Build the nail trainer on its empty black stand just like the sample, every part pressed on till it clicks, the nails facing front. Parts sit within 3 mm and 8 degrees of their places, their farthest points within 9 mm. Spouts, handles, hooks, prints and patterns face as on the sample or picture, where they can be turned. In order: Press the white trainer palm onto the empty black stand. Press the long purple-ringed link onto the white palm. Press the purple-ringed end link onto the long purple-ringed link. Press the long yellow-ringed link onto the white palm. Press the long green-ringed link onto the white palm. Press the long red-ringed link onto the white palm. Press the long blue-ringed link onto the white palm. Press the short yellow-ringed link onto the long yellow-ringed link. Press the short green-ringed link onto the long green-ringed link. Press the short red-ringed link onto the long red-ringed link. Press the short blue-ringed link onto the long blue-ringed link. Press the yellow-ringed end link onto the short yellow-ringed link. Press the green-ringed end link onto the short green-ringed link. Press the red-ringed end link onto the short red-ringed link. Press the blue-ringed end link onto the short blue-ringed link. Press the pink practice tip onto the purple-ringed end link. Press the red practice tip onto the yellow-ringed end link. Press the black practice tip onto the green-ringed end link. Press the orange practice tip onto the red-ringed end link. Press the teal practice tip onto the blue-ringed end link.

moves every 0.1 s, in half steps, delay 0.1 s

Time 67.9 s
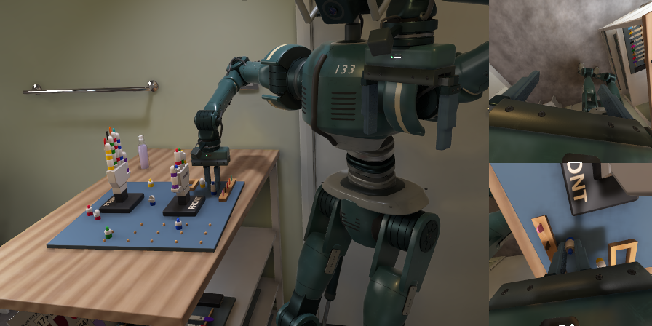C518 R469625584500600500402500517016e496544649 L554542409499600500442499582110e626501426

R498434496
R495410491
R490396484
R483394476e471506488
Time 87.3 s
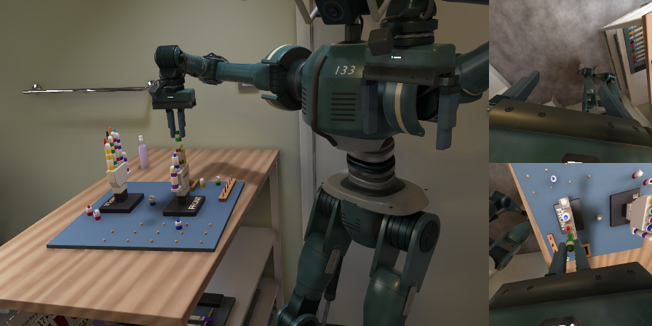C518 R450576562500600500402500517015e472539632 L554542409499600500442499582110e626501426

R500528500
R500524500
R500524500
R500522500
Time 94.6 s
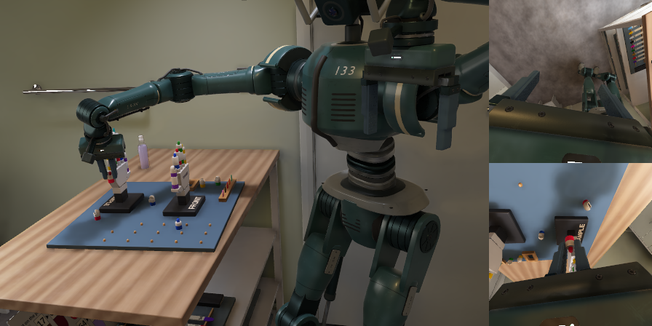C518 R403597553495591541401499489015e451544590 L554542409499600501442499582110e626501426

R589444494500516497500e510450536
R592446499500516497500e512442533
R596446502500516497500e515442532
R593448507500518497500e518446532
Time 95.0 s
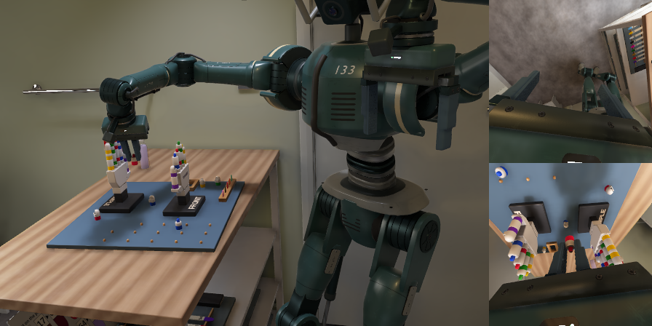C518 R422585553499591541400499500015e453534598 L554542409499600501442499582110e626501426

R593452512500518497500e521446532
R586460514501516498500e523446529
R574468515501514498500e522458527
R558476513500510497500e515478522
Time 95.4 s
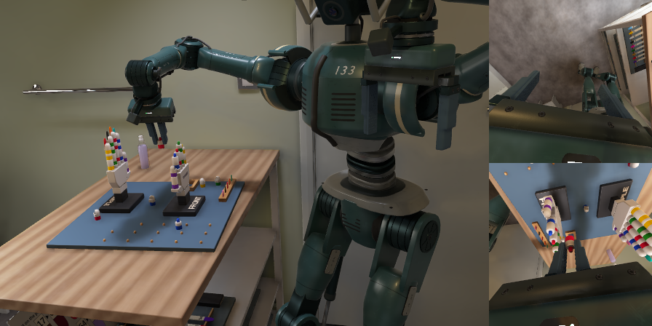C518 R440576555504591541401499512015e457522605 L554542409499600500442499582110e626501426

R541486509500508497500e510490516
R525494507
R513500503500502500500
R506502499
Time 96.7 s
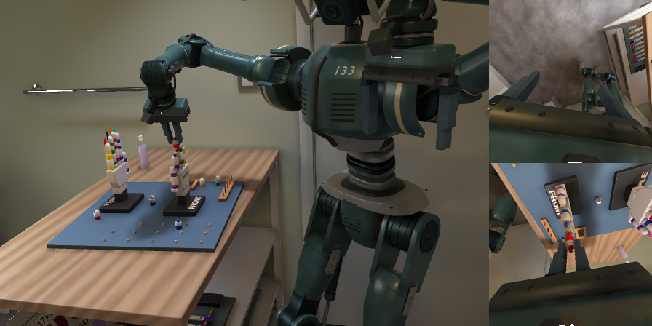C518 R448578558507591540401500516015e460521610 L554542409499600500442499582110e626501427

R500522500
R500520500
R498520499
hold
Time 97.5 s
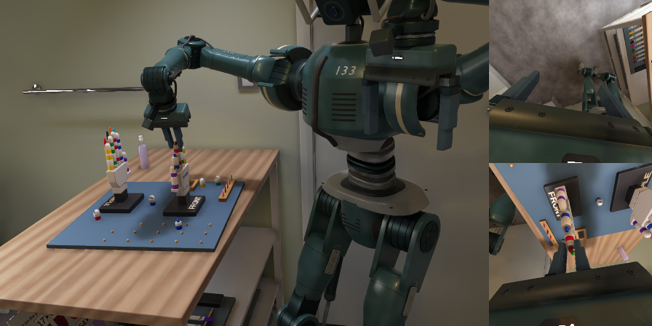C518 R448581558506591541401500516015e459522609 L554542409499600501442499582110e626501426

hold
hold
R500500500500500500500
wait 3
R500500500500500500517
hold
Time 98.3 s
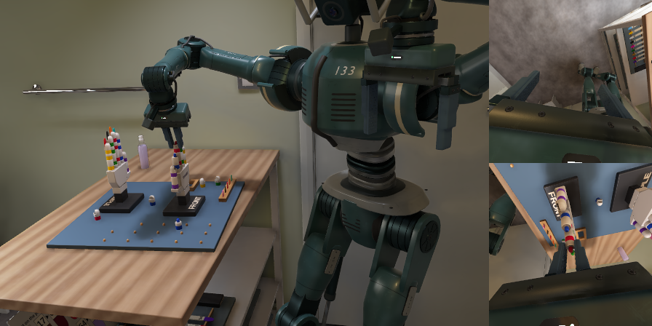C518 R448581558506591541401499516015e459522609 L554542409499600500442499582110e626501427

hold
hold
hold
hold
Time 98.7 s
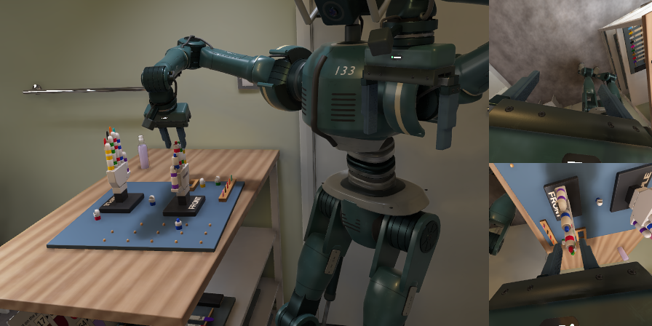C518 R448581558506591541401499516032e459522609 L554542409499600500442499582110e626501427

R500496500
R498482499498502499500
R498472493496502499500
R500472477490500503500
R500490454482500504500
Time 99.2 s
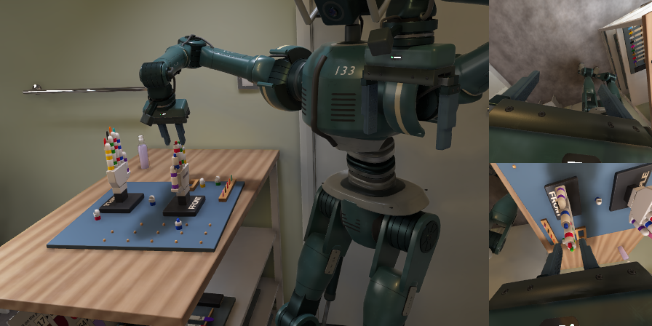C518 R448578557507592540401500517032e459521609 L554542409499600500442499582110e626501426

R499520423471500505500
R499552408465500506500
R499576410465500506500
R498594422468500505500e485530478
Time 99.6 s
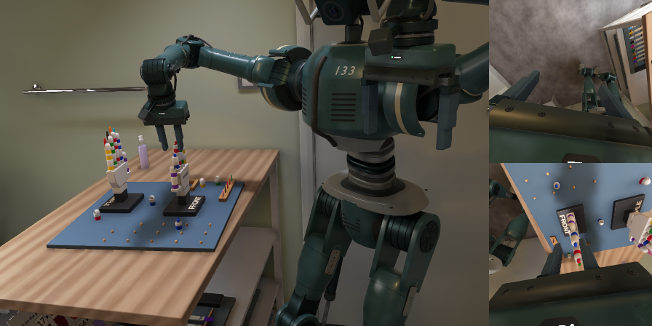C518 R448581543504597522401500517032e458522606 L554542409499600500442499582110e626501427

R498606438475500506500e485534478
R500614454482500504500e485540478
R501614470486500502500e487538477
R498600483e489538481
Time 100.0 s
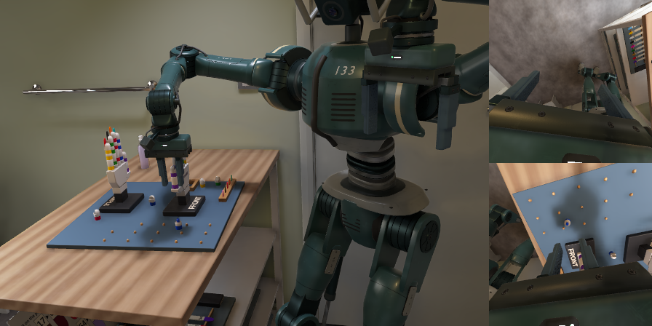C518 R448602529501600504401500517032e454529600 L554542409499600500442499582110e626501426

R499570492496500502500e493528487
R500542497
R500520500
hold
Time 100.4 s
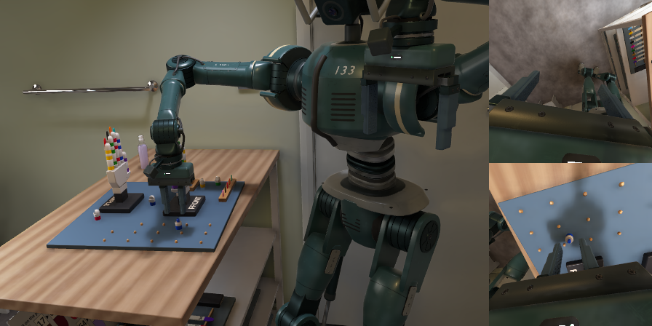C518 R448618527500600500401500517032e453535597 L554542409499600500442499582110e626501426

hold
R505514504
R506530505
R505538504
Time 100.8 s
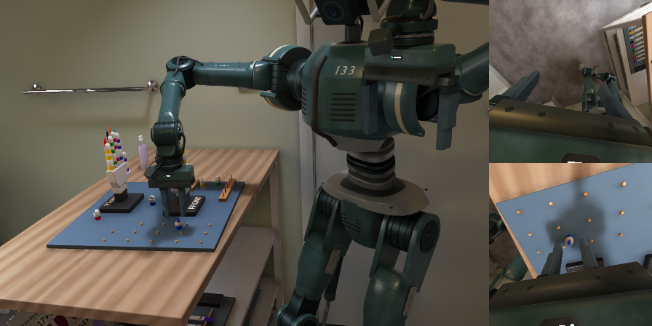C518 R448620527500600500401500517032e452536597 L554542409499600500442499582110e626501426

R502534501
R503522500
hold
hold
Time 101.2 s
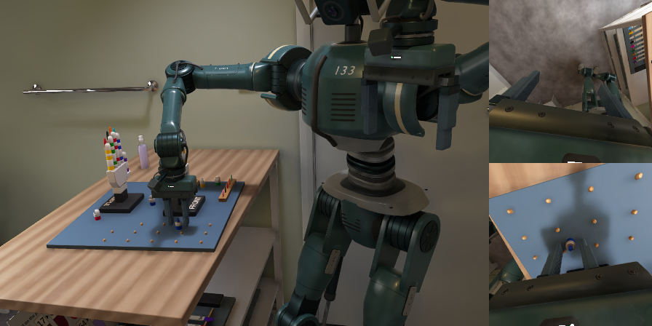C518 R449627528500600500401500517032e452539596 L554542409499600500442499582110e626501426

hold
R499500502500500500468
hold
hold
hold
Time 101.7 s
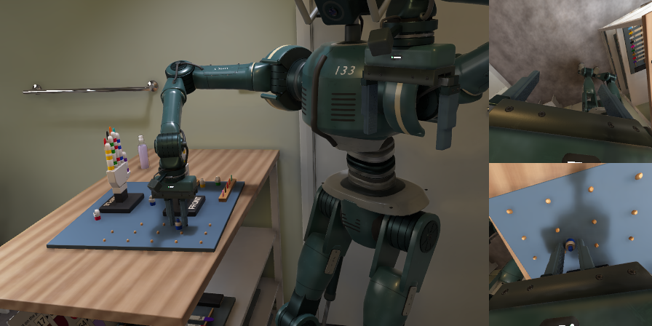C518 R449627528500600500401500517020e452539596 L554542409499600500442499582110e626501426

hold
hold
R500490500
R500474500
R500448500
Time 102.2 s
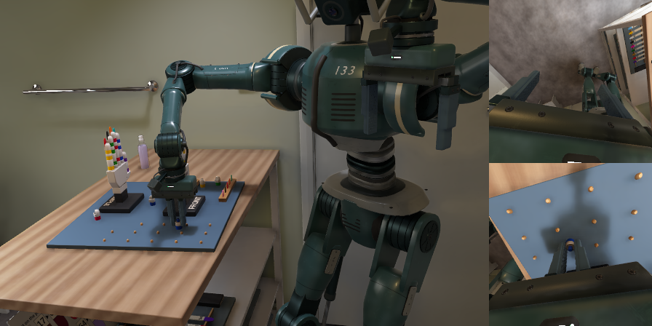C518 R449626528500600500401500517015e452538596 L554542409499600500442499582110e626501426

R500420503
R501400508e512460530
R500394513e515456532
R498394522e519462538
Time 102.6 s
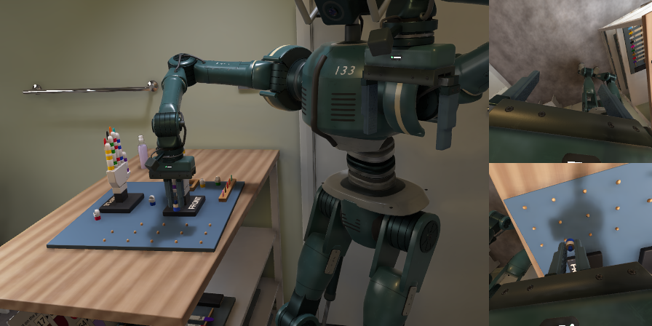C518 R449611529499600500401499517015e454533601 L554542409499600500442499582110e626501426

R498396532e522470543
R498400544e526478551
R498410557e529488556
R498424567
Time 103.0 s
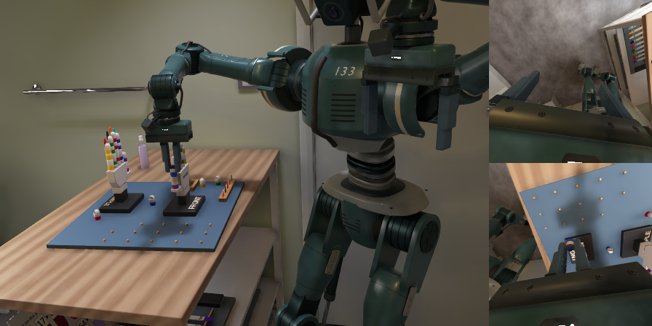C518 R448588535499600500401499517015e459526610 L554542409499600501442499582110e626501427

R497446574501500498500
R496470566
R497492543
R498502519
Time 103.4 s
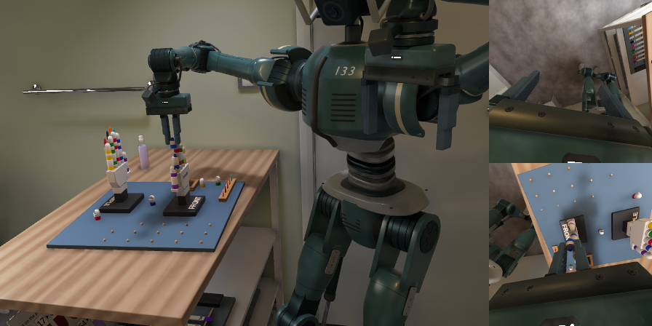C518 R448576550500600500401500517015e466528623 L554542409499600501442499582110e626501427

hold
hold
hold
R499514502
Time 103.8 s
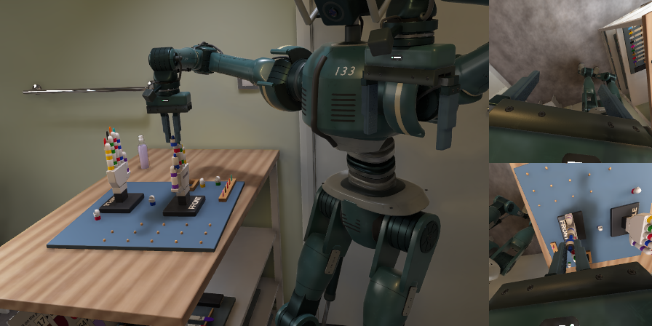C518 R448576552500600500401500517015e467529625 L554542409499600500442499582110e626501427

R499524502
R499528502
R500524500
R500524500
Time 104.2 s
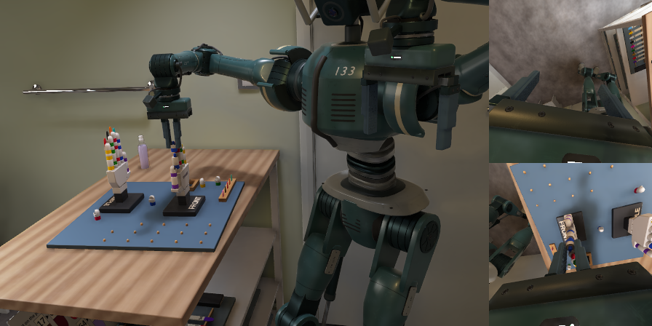C518 R447581552500600500401500517015e467530625 L554542409499600500442499582110e626501427

R500524500
R500522500
R500518500
R500520500
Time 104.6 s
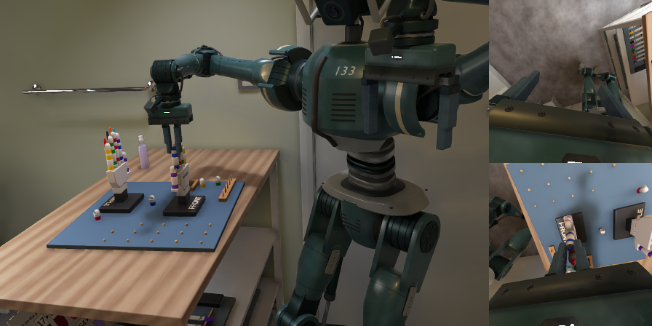C518 R448584552499600500401499517015e467531625 L554542409499600500442499582110e626501427

hold
R500514500
R500506500
R500504500498500499500
hold
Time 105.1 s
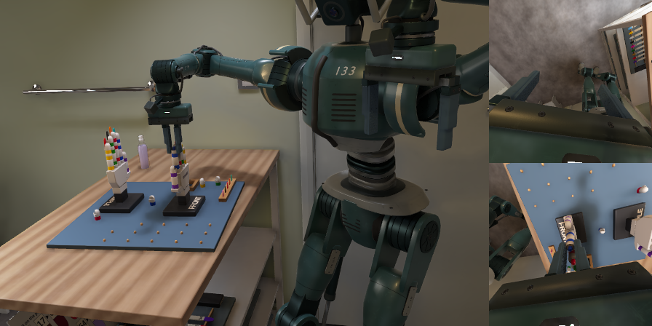C518 R448584552500600500401500517015e467532625 L554542409499600500442499582110e626501427

hold
hold
R500500500
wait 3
R500500500500500500512
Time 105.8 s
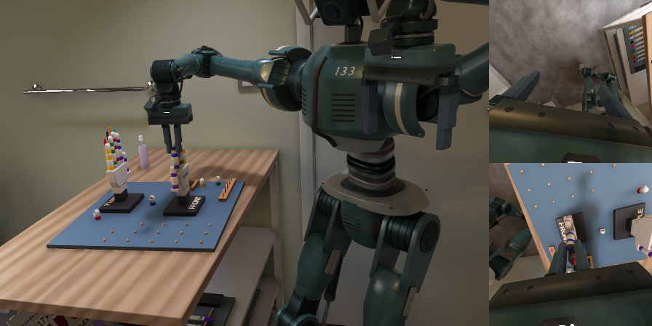C518 R448584552500600500401500517015e467532625 L554542409499600500442499582110e626501427

hold
hold
hold
hold
R500490500
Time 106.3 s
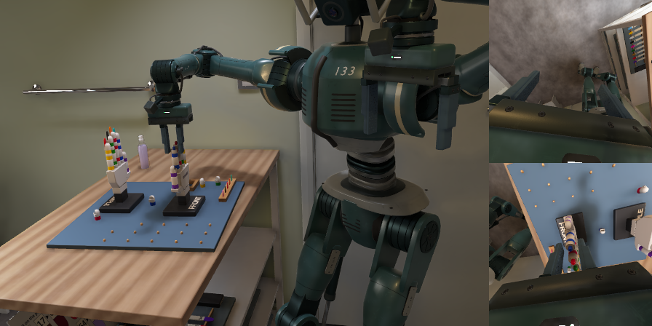C518 R448584552500600500401500517027e467532626 L554542409499600500442499582110e626501427

R500476500
R503460512500496500500
R506452528503492500500
R514460557506482499500
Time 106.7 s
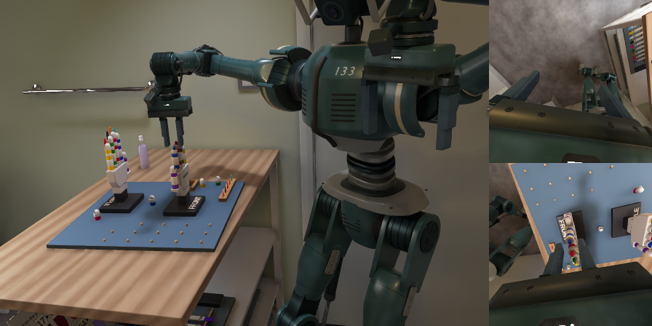C518 R448578554500600500401500515027e468531626 L554542409499600501442499582110e626501427

R520478585508474499500
R525502604508468499500
R524522608508468499500
R522544604509468502500
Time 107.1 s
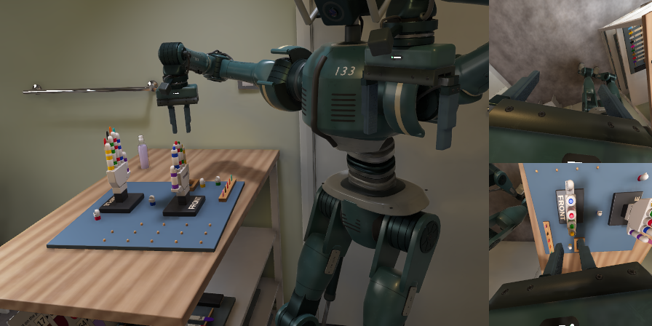C518 R452575572500600505400500496027e476538636 L554542409499600501442499582110e626501427

R521560596509470502500
R518572583509474502500
R516584574507478501500e587524538
R513594561507482501500e578500531
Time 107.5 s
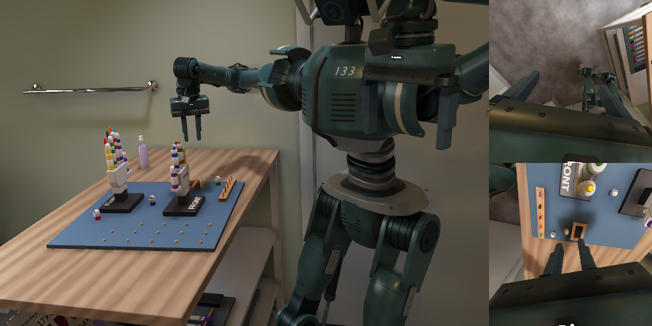C518 R456588591497599510403499475027e494551647 L554542409499600501442499582110e626501427

R510598549506484502500e564492522
R507600533503488502500e541496512
R504598521502494501500
R501576511
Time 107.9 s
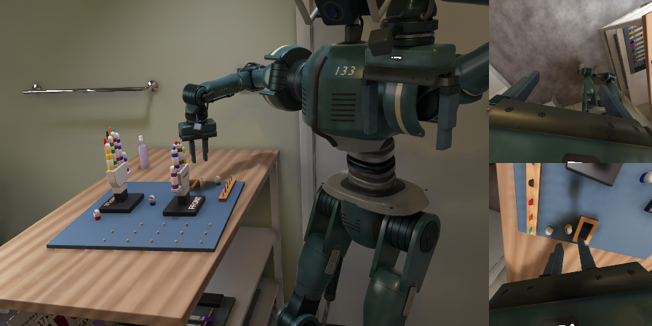C518 R458609601495599513406500465027e508550652 L554542409499600501442499582110e626501426

R500550503500498500500
R500526500
hold
hold
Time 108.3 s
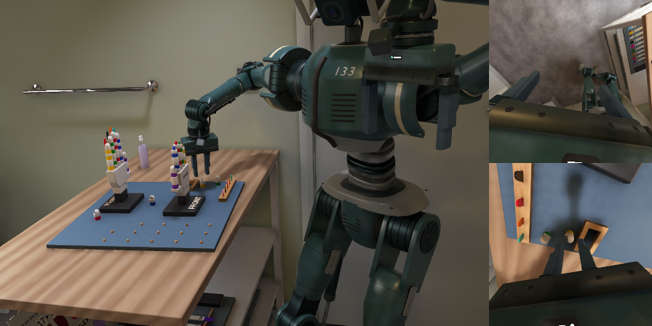C518 R458619602495599513407500464027e507549652 L554542409499600500442499582110e626501427

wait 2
R501512498500500500505
R501524498
R500530500
R500530500e491500498
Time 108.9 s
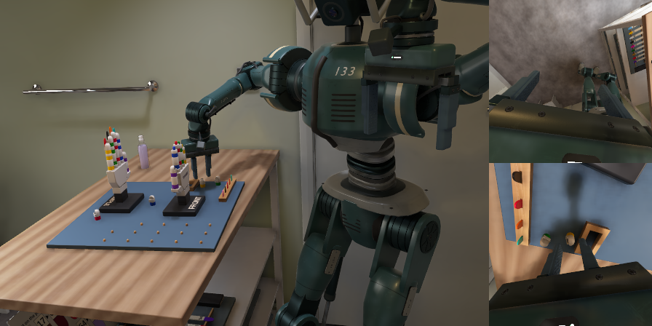C518 R459621601495599513407500464032e506549652 L554542409499600500442499582110e626501427

R500520500e494502498
Re498504499
hold
hold
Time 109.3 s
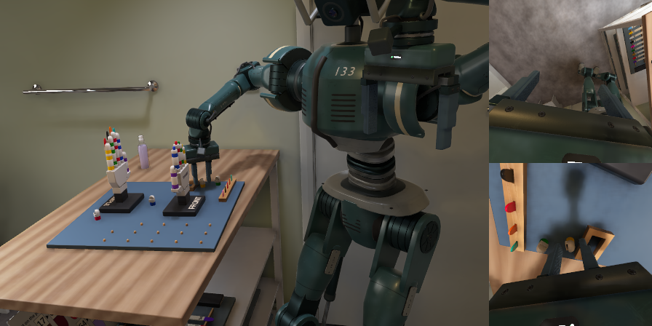C518 R458625601495599513407500464032e505549652 L554542409499600500442499582110e626501427

R500500500500500500468
hold
hold
hold
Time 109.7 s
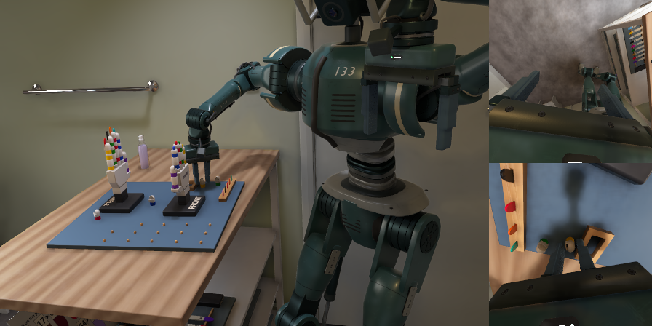C518 R458625601495599513407500464020e505549652 L554542409499600500442499582110e626501427

hold
hold
R500496500
R500484500
R501466498
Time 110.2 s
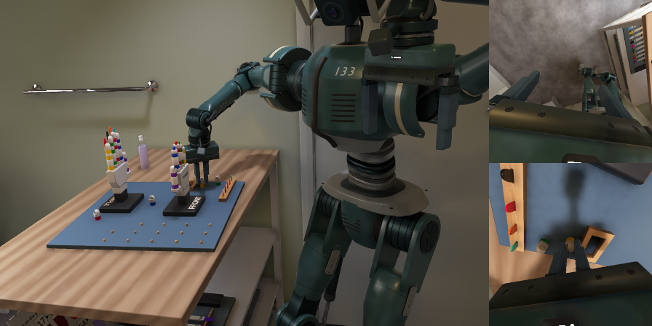C518 R458625601495599513407500464015e505549652 L554542409499600500442499582110e626501427

R499440494500502500500
R499416489500504500500e506510499
R495406478500508500500e487510494
R491404470500512500500e464502487
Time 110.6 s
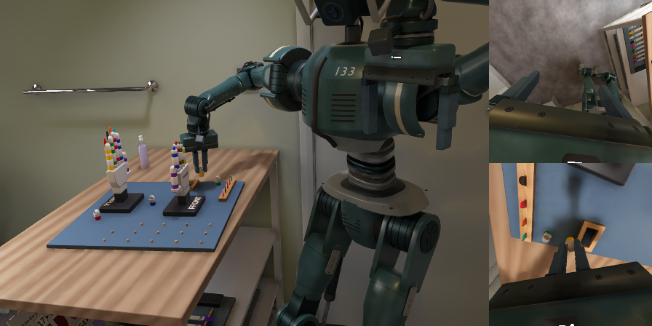C518 R458613600495599513406500466015e507550652 L554542409499600500442499582110e626501427

R489406459501514498500e446492485
R487408452500518500500e430484473
R486416443500520500500
R484420439500522500500
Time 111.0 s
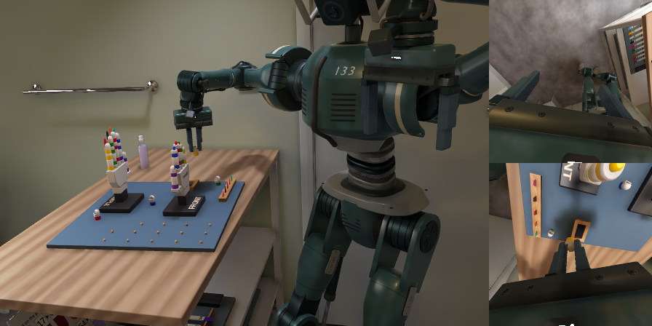C518 R456591591496599513403499477015e493547647 L554542409499600500442499582110e626501427

R482426432501526498500
R482432430500528500500
R484448434500524500500
R486464443498520499500
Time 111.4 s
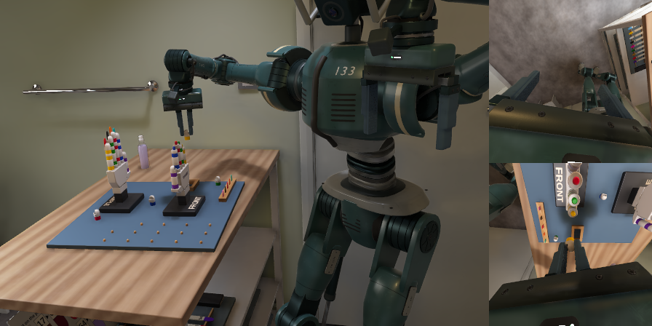C518 R453577578499599514400500494015e480541639 L554542409499600500442499582110e626501427

R491484457498516499500
R492498471499512502500
R496506486
R498506496
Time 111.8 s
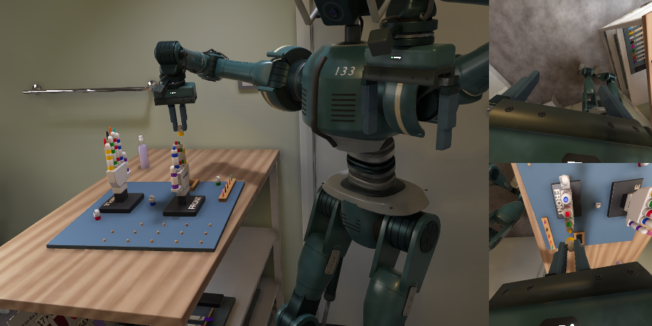C518 R451572569501599514400500506015e472536631 L554542409499600500442499582110e626501427

hold
R500502500
hold
hold
R500504500501508498500
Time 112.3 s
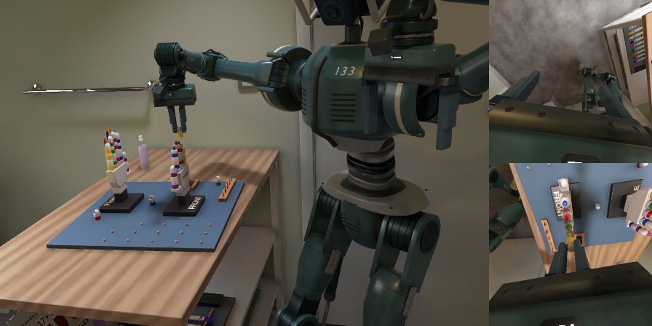C518 R450573568501599514400500506015e471536631 L554542409499600500442499582110e626501427

R500508500501514498500
R500514500500516500500
R501518498500514500500
R500522500500508500500
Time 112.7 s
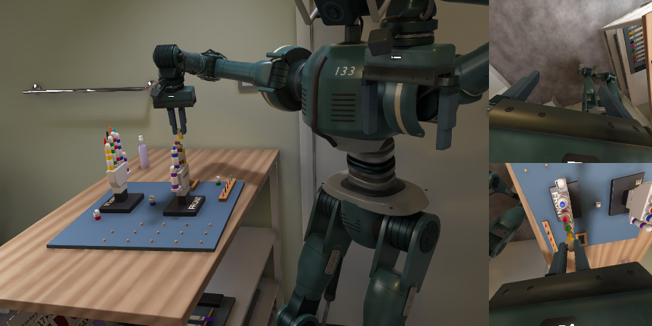C518 R450575568502599514401500514015e471536631 L554542409499600500442499582110e626501427

R500522500
R500524500
R500522500
R500522500
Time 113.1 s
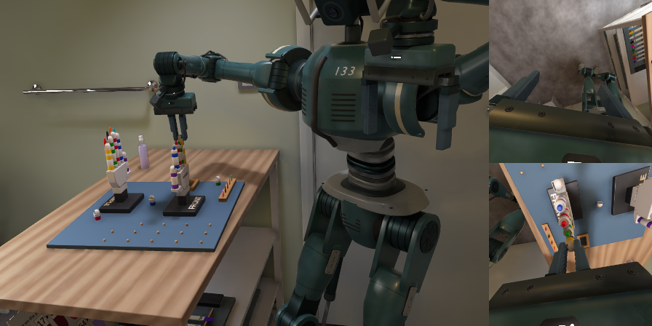C518 R450580568503599514402500518015e471537631 L554542409499600500442499582110e626501427

R500520500
R500522500
hold
R499514502
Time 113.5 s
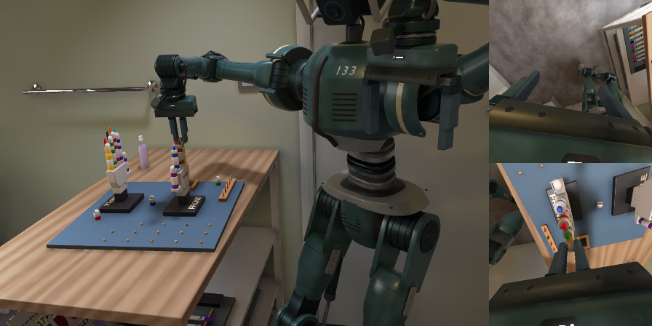C518 R450581568502599514402499518015e471537631 L554542409499600500442499582110e626501426

R499508502
R500506500
hold
hold
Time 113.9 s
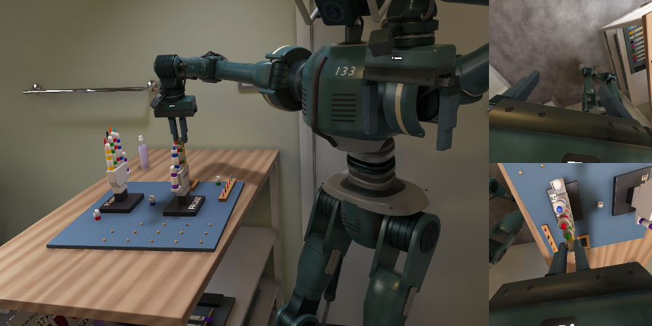C518 R450581568503599514402500518015e471538631 L554542409499600500442499582110e626501427

hold
R500500500
hold
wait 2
R500500500500500500517
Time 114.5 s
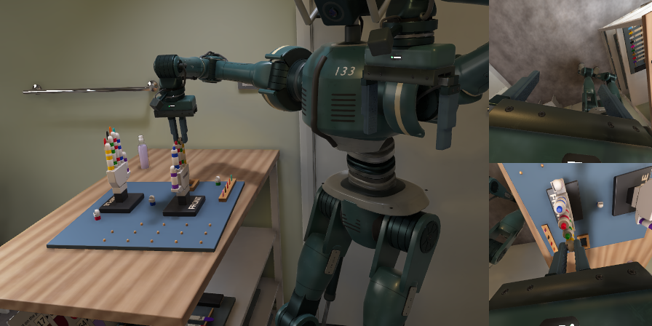C518 R450581568503599514402500518015e471538631 L554542409499600500442499582110e626501427

hold
hold
hold
R500496500
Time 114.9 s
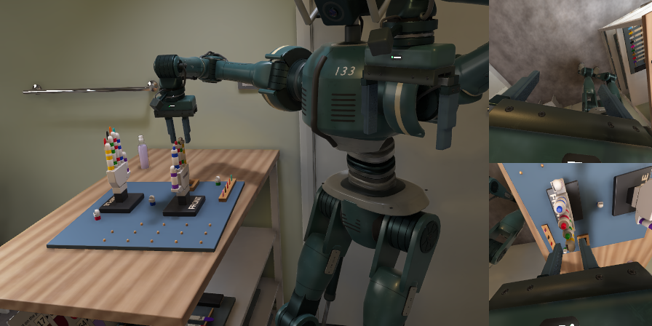C518 R450581568503599514402500518032e472538631 L554542409499600500442499582110e626501427

R500484500
R502474504500506500500
R505470509500516500500
R512478520497532500500
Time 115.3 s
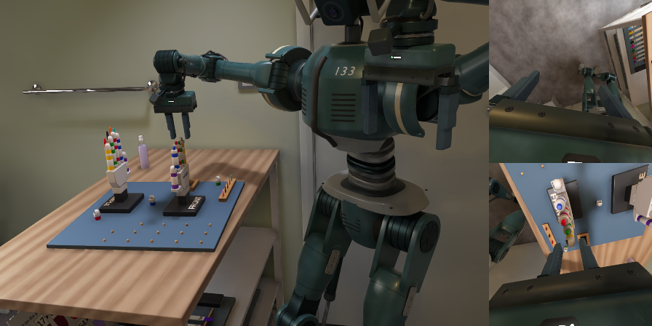C518 R451577568503599514402500521032e471537631 L554542409499600500442499582110e626501427

R521500532496554502500
R528526545496570502500
R533548552495582503500
R533560554496588505500
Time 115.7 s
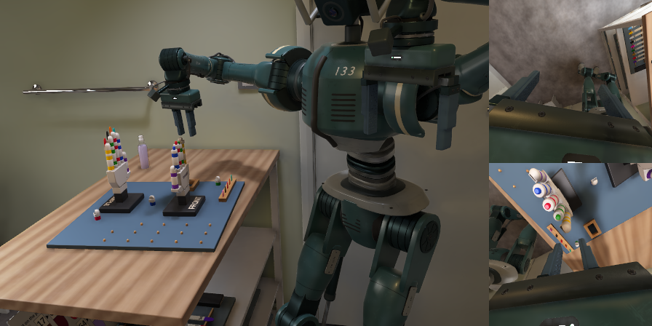C518 R455579576506599509419500559032e478540638 L554542409499600501442499582110e626501427

R533568554496590505500e589534552
R532574553496588505500e594534546
R532578553498588506500e596530537
R531580555501588506500e596518533
